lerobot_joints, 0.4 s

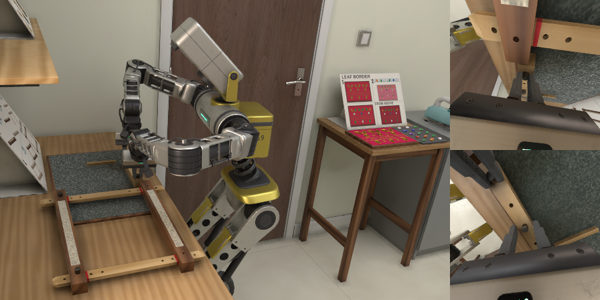R joints 106 35 -107 120 98 -74 4, 356 -88 58, 2 6 -100, 98 -20 0, 33. L joints 98 40 -104 122 100 -48 164, 347 14 60, -3 -53 -85, 100 -5 -1, 12. Torso joints 307. Base. Camera 585 1468 798, -33 -86 -39, -94 32 9
{"right_j1.pos": 106.5, "right_j2.pos": 34.9, "right_j3.pos": -106.8, "right_j4.pos": 120.4, "right_j5.pos": 97.7, "right_j6.pos": -73.7, "right_j7.pos": 4.5, "right_grip.pos": 30, "left_j1.pos": 98.5, "left_j2.pos": 40.2, "left_j3.pos": -104.2, "left_j4.pos": 121.8, "left_j5.pos": 99.9, "left_j6.pos": -48.5, "left_j7.pos": 163.8, "left_grip.pos": 11, "t1.pos": 307.0, "forward.pos": 0.0, "left.pos": 0.0, "turn_left.pos": 0.0}

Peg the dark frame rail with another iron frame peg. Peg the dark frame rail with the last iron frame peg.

{"right_j1.pos": 107.3, "right_j2.pos": 34.9, "right_j3.pos": -106.7, "right_j4.pos": 120.4, "right_j5.pos": 98.5, "right_j6.pos": -73.8, "right_j7.pos": 4.3, "right_grip.pos": 0, "left_j1.pos": 99.0, "left_j2.pos": 40.3, "left_j3.pos": -103.7, "left_j4.pos": 121.9, "left_j5.pos": 100.6, "left_j6.pos": -48.9, "left_j7.pos": 163.8, "left_grip.pos": 0, "t1.pos": 307.3, "forward.pos": -0.1, "left.pos": 0.0, "turn_left.pos": 0.0}
